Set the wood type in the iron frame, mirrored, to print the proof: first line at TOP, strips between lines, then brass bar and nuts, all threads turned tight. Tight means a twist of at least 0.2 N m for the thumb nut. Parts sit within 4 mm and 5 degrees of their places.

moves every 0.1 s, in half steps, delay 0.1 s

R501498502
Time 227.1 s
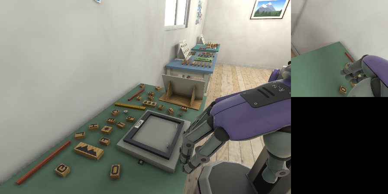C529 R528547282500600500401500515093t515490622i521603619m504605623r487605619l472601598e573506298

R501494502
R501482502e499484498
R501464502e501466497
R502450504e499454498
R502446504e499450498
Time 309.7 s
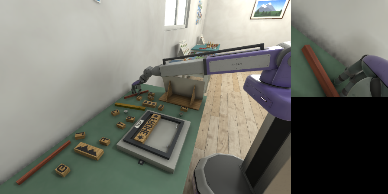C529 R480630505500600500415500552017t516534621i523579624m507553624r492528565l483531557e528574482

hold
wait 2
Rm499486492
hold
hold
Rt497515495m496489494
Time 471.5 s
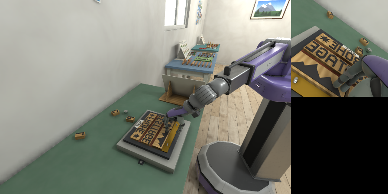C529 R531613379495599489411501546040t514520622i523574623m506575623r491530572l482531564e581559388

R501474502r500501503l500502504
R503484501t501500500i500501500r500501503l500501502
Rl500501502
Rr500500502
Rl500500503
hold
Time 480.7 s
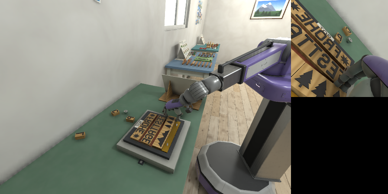C529 R534617405504599513411498546040t515516622i523571623m507570624r492529564l483531556e580562400

R505496504493500504500
R503496505492500506500
R502496504490500507500
R502496504489500506500
R502496504489500506500t502528493i499491498m499482493
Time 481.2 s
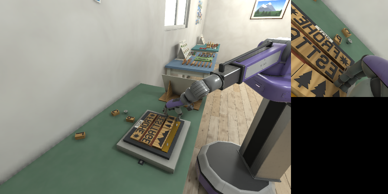C529 R534617405500600507411497546040t515516622i523571623m507570624r492529564l483531556e582562402

R502496504491500505500t502525494i499492499m499483494
R503496501493500504500t502526493m499483493
Rt501525494i500493499m499484494
hold
hold
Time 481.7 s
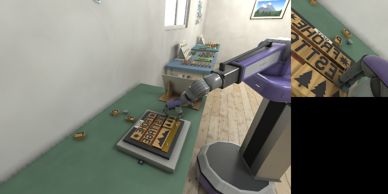C529 R534617405497600501411497546040t516516622i523571623m507570624r492529564l483531556e584562405

R500498500498500501500
R499498498
R499498498496500502500
R499496498
hold
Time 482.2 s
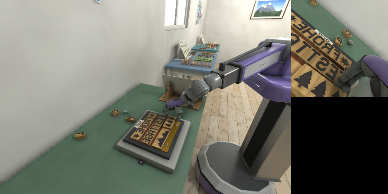C529 R534617404496600499411497546040t516516622i523571623m507570624r492529564l483531556e584562405

R500498500498500501500
R500498500
hold
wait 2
R501500502
R501502502
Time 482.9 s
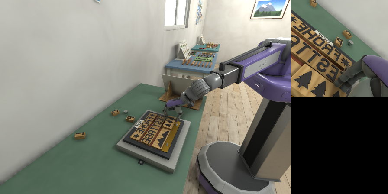C529 R533617404496600499411497546040t515516622i523571623m507570624r492529564l483531556e584562405

R503504501
hold
R501502502
hold
hold
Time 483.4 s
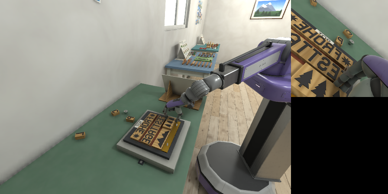C529 R533618404496600499411497546040t515516622i523571623m507570624r492529564l483531556e584562405

hold
Rt501519496i499495499m499487496r500500499l500500501
R503498501t500506499i500498500m500496499l500500501
Rt500499500i500501500m500501500r499500500l501500500
R503498501r499500500l501500500
Rt500499500i500501500m500501500r500501500
Ri500501500r500500499
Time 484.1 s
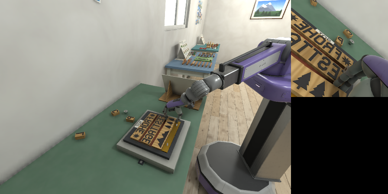C529 R534618404496600499411497546044t515514622i523573623m507572624r492529565l483531556e584563405

Rt500497500i500503500m500503500
Rt500495500i500507500m500508499r500500503l500499504
Rt500497500i500507500m500509499r500499506l500500505
Rt500501500i500507500r500501509l500501510
Rt500504500i501507500m499507500l500501506
R499498503t500504500i501507500m499507500r500502505l500500506
